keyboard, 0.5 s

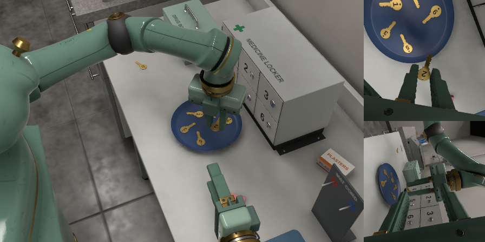R 28 634 370, -26 1 96, -1 -100 1, 48. L 43 694 551, 0 100 1, 92 0 -38, 20. Camera 800, -4 78 63, 100 5 0

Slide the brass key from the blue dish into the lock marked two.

R> x10 L> a13 r24 s30 e54 x20
